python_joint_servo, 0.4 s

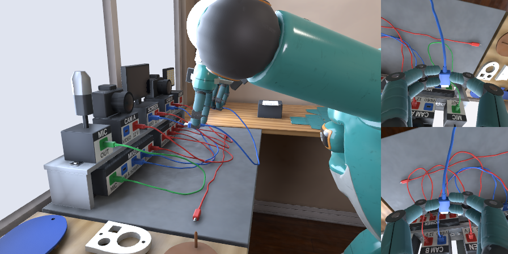R joints 132 77 -83 119 101 -87 -11, 478 -182 151, 18 -3 -98, 15 99 -1, 14, tips 0 -17 129, 12 15 131, -12 14 130. L joints 127 64 -71 114 100 -95 -5, 477 114 169, 17 1 -98, -11 99 -1, 14, tips 0 17 129, 12 -15 131, -12 -14 131. Torso joints 358. Base. Camera 317 730 346, 26 -93 -27, -96 -27 -1
right.servo_j([2.312, 1.337, -1.452, 2.071, 1.763, -1.525, -0.184])
right.gripper.move(0.014)
right.move_thumb(0.000, -0.017, 0.129)
right.move_index(0.012, 0.015, 0.131)
right.move_middle(-0.012, 0.014, 0.130)
left.servo_j([2.221, 1.125, -1.236, 1.984, 1.750, -1.655, -0.083])
left.gripper.move(0.014)
left.move_thumb(0.000, 0.017, 0.129)
left.move_index(0.012, -0.015, 0.131)
left.move_middle(-0.012, -0.014, 0.131)
torso.move(0.358)
base.move(0.000, 0.000, 0.000)

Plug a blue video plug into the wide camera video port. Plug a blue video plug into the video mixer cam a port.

right.servo_j([2.305, 1.270, -1.424, 2.032, 1.764, -1.511, -0.303])
right.gripper.move(0.000)
right.move_thumb(0.000, 0.004, 0.115)
right.move_index(0.012, -0.004, 0.118)
right.move_middle(-0.012, -0.004, 0.119)
left.servo_j([2.199, 1.130, -1.209, 1.942, 1.748, -1.643, -0.295])
left.gripper.move(0.000)
left.move_thumb(0.000, -0.004, 0.114)
left.move_index(0.012, 0.004, 0.119)
left.move_middle(-0.012, 0.004, 0.120)
